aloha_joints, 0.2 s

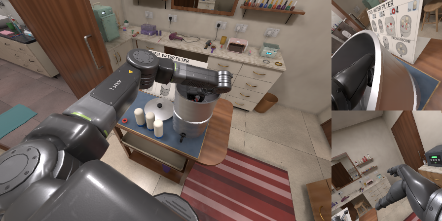R joints 12 50 70 139 -98 91 -104, 282 -369 1372, 75 60 -30, 67 -67 32, 96, tips 15 -12 123, 21 106 124, 4 106 125, -13 107 122, -28 104 102. L joints 91 14 -107 71 66 -97 129, 571 170 989, 3 -1 -100, -34 -94 0, 20, tips 15 -28 124, 23 -64 125, 6 -62 124, -10 -42 58, -21 -41 52. Torso joints 380. Base. Head 30 48. Camera 60 70 1472, 58 32 -75, 50 -87 2
[1.592, 0.246, -1.873, 1.235, 1.146, -1.688, 2.243, 0.21, 0.015, -0.028, 0.124, 0.023, -0.064, 0.125, 0.006, -0.062, 0.124, -0.010, -0.042, 0.058, -0.021, -0.041, 0.052, 0.217, 0.872, 1.228, 2.428, -1.716, 1.590, -1.816, 1.00, 0.015, -0.012, 0.123, 0.021, 0.106, 0.124, 0.004, 0.106, 0.125, -0.013, 0.107, 0.122, -0.028, 0.104, 0.102, 0.380, 0.000, 0.000, 0.000, 0.522, 0.839]

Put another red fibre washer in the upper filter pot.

[1.593, 0.247, -1.872, 1.235, 1.146, -1.688, 2.242, 0.42, 0.015, -0.018, 0.124, 0.024, -0.075, 0.125, 0.006, -0.075, 0.125, -0.010, -0.040, 0.064, -0.021, -0.039, 0.058, 0.217, 0.873, 1.228, 2.426, -1.716, 1.590, -1.817, 1.00, 0.015, -0.012, 0.123, 0.021, 0.106, 0.124, 0.004, 0.106, 0.125, -0.013, 0.107, 0.122, -0.028, 0.104, 0.102, 0.380, 0.000, 0.000, 0.000, 0.521, 0.839]
